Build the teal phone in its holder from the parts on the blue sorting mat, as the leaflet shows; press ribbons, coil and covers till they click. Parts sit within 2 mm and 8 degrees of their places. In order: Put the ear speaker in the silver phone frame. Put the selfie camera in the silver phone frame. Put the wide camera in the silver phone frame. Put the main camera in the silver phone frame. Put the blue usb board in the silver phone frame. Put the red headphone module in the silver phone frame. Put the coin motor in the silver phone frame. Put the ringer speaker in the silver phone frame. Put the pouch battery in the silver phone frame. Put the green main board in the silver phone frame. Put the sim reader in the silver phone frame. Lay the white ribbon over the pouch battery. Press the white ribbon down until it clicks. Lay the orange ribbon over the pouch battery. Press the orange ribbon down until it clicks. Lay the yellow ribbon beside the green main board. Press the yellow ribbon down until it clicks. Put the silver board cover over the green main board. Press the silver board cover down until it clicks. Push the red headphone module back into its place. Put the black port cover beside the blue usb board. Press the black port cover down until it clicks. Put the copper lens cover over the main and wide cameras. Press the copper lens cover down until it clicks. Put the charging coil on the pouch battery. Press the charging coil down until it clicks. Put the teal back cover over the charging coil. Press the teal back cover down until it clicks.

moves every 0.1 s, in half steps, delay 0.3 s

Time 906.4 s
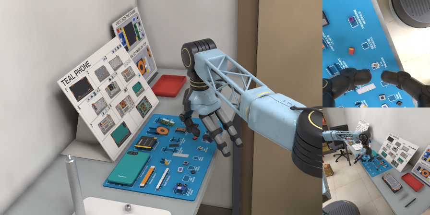C528 R515679535501600501568500426015t500480658i530625657m500518660r470625657e570621433

hold
R500518500498504499500
R500532500496508498500
R500536500e496516505
R499526502e499518502
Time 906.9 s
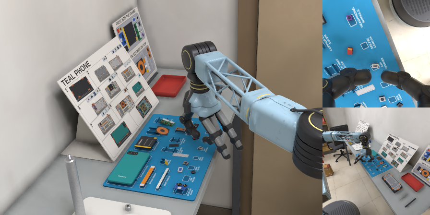C528 R514680535500600500568500426015t500480658i530625657m500518660r470625657e570622433

R499516502e504518497
R499508502
R500506500
R500504500
hold
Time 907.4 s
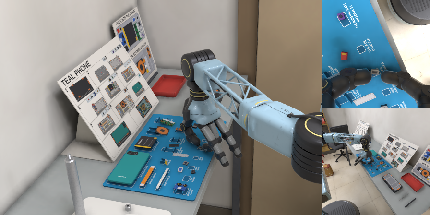C528 R514686535501600499565498424015t500480658i530625657m500518660r470625657e569625434

hold
Rt500502500m500498500
Rt500505500m500495500
Rm500495500
Rt500504500m500495500
Rt500504500m500495500
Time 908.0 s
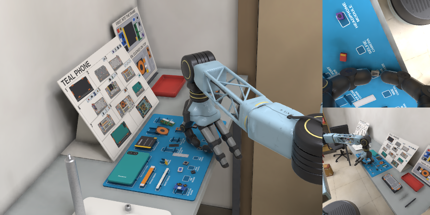C528 R514687535501600498565498424013t500481658i530625657m500517660r470625657e569625434

Rt500499500i500499501m500499499r500499501
Ri500498502r500498502
Ri500497503r500497503
Rt500501499m500498499
Ri500499501r500499501
hold
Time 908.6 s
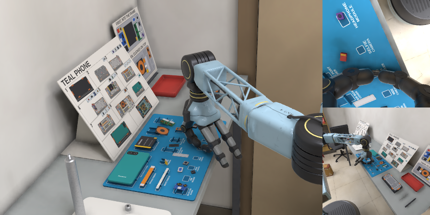C528 R514687535501600498565498424007t500483658i530624658m500513660r470624658e569625434

hold
R500488500
R502474501
R504456506501498503500e498476499
R510444516501494503500e491472505
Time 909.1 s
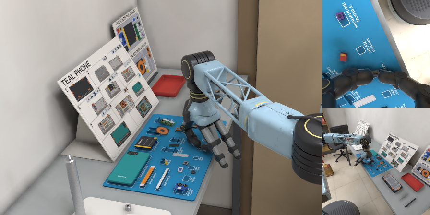C528 R514687535501600498565498424007t500483658i530622660m500513660r470622659e569625434

R519434535501490503500e478468514
R530430554501488503500e466460524
R538436574503488504500e456460532
R544446585502486505500
R544462594500486504500e435468557
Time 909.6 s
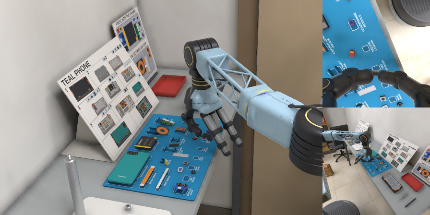C528 R516676538499600499568500427007t500483658i530622659m500513660r470622659e567619435

R541468599500486504500e428474567
R538476605503486504500e427478574
R534482605503486504500e428472581
R529488607503486504500e427472596
R523492609500486504500e427472602
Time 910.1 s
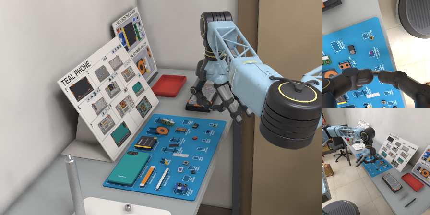C528 R526664559494600499576504435007t500483658i530622659m500513660r470622659e553610447

R520496611502486505500e431476607
R515502612502486505500e437478609
R510508609502484505500e443484615
R504512608500486504500e447492619
R500516611500486504500e454494620
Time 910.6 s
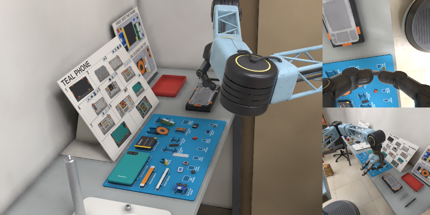C528 R533660586490599498584508446007t500483658i530622659m500513660r470622659e535602471

R497522609500486504500e461496619
R493530607501486507500e467506615
R491538602501486507500e473514607
R490550591502486505500e481520600
R491558575500488504500e486526584
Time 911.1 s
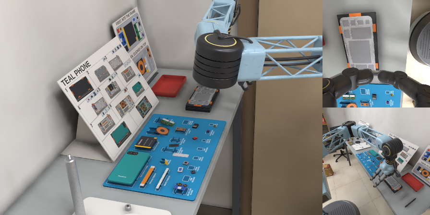C528 R534664613486599496590511457007t500483658i530622659m500513660r470622659e523599502

R495556548500492504500e491530556
R498546523
R497526505
R498510499
hold
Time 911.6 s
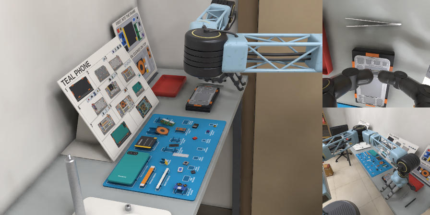C528 R532676634482598493593515468007t500483658i530622659m500513660r470622659e518604526

hold
hold
hold
R498500499
hold
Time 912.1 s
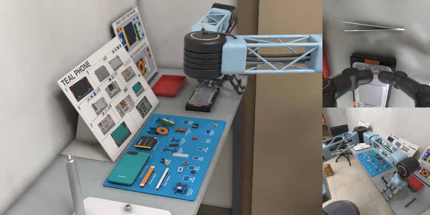C528 R532679635481598494593516468007t500483658i530622659m500513660r470622659e518605526

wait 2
R500506496
R499512493497498501500
R499514493
R499510497
hold
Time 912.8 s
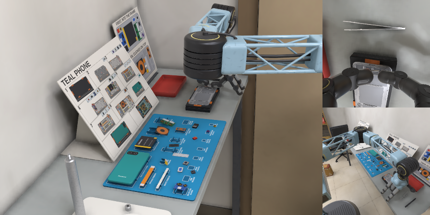C528 R531680634481598494593516468007t500483658i530622659m500513660r470622659e518605526

R500502500
R502502501
R504502502
R505502503e499508502
R505502504501500498500
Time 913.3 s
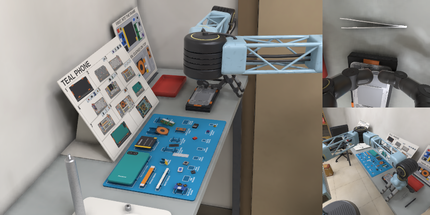C528 R531682634481598492594516468007t500483658i530622659m500513660r470622659e518606526

R503502504504500491500
R501500503507500481500
R499500502507500477500
R499500502507500477500e501540474
R496502500506500483500
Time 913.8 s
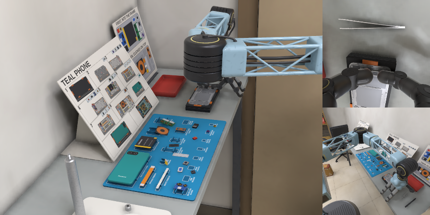C528 R532682634485599494594513469006t500482658i530622659m500512659r470622659e518607525

R495500497505500489500t500501500
Rm500499500
R500500500t500499500m500500499
Rm500501500
Rt500498500
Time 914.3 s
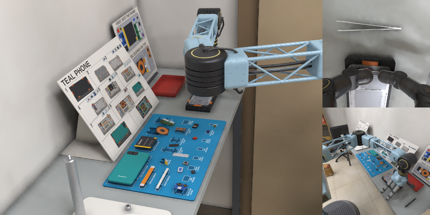C528 R531682634500600499595500469007t500483658i530622659m500513660r470622659e518614520

Rt500498500m500502500
Rt500497500m500502500
Rm500502500
Rt500499500m500502500
hold
hold
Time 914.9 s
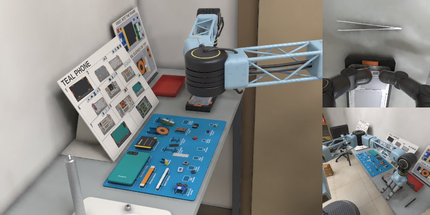C528 R531682634500600499595500469011t500480658i530622659m500515660r470622659e518615519

Ri500501499r500501499
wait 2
R499484497t500501500i500502498r500502498
R500468491500496500500
R497460470500482500500i500503497r500503497e505478471
R494462444500468500500i500504496r500504496e510484443
R489468417500456500500i500505496r500505496e517482417
R488476404501448498500e524484403
